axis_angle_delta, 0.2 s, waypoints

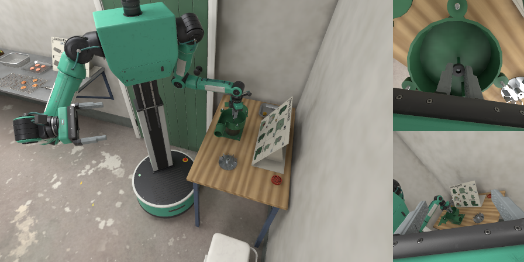R 480 -227 646, 9 99 -11, 91 -13 -40, 110. L 161 504 154, 1 0 -100, 99 -14 1, 20. Base. Camera 1106 -127 1151, -65 25 -72, 37 93 -2

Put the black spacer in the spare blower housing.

right position: 0.0 0.0 0.0; rotation: -0.37 -0.93 -0.02 0.1
left position: 0.0 0.0 -1.0; rotation: -1.00 -0.06 -0.03 0.5; gripper: 0.0
base: 0.0 0.0 -0.1
